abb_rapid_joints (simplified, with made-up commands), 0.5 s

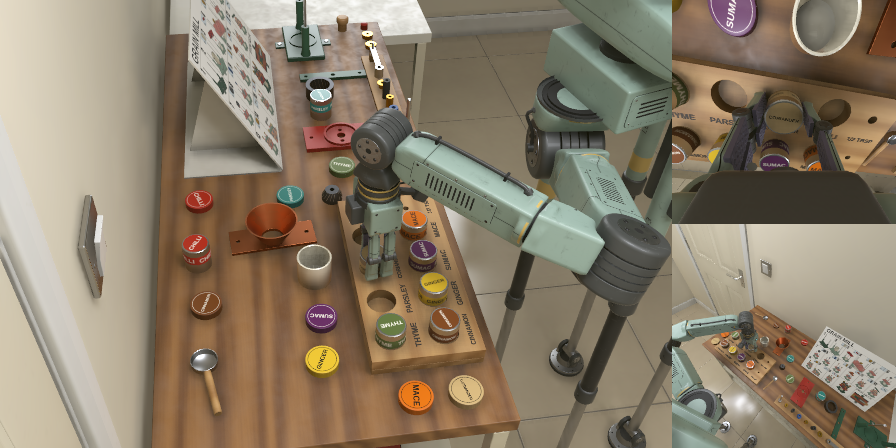R joints -69 103 72 124 -111 -97 -53, 599 29 910, 1 -1 -100, -9 -100 1, 44. Torso joints 589. Base. Camera 999 794 1817, -29 -66 -70, -92 39 1
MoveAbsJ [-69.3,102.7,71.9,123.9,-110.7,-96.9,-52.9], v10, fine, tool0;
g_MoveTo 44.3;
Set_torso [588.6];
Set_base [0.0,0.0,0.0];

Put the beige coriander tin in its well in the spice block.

MoveAbsJ [-69.3,102.6,72.1,124.0,-110.5,-96.8,-52.9], v10, fine, tool0;
g_MoveTo 54.5;
